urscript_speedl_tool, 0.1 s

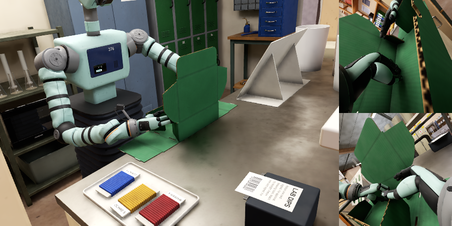R -44 382 873, 69 4 72, 72 -14 -69, 51, tips 23 14 106, 17 78 107, 6 78 105. L 57 439 934, 22 95 -22, 18 18 97, 6, tips 12 -31 104, 18 -50 106, 3 -49 105. Base. Camera 456, -4 39 92, 100 9 0

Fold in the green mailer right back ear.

speedl(in_tool([-0.003, 0.001, -0.004, 0.00, 0.00, 0.00]), a=5) # right
rq_move(242) # right
set_thumb([-0.009, -0.014, 0.000]) # right
set_index([0.010, -0.032, -0.028]) # right
set_middle([-0.001, -0.024, 0.000]) # right
speedl(in_tool([0.001, -0.003, 0.002, 0.00, 0.00, 0.00]), a=5) # left
rq_move(202) # left
set_thumb([0.000, 0.000, 0.000]) # left
set_index([0.000, 0.000, 0.000]) # left
set_middle([0.000, 0.000, 0.000]) # left
set_base([0.000, 0.000, 0.00])
